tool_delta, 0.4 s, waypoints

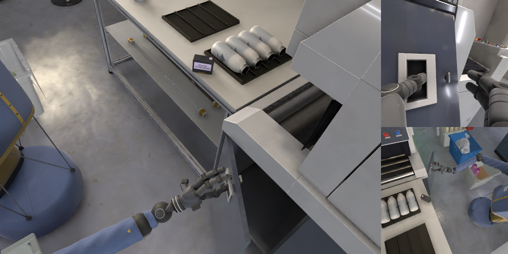R 171 915 484, 87 -36 33, -34 -93 -12, 91, tips 0 -51 177, 15 62 178, -15 62 178. Camera 1643, 4 78 63, 100 -5 0

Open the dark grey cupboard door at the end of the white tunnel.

R523515453498483494482t500511499i500500500m500500500
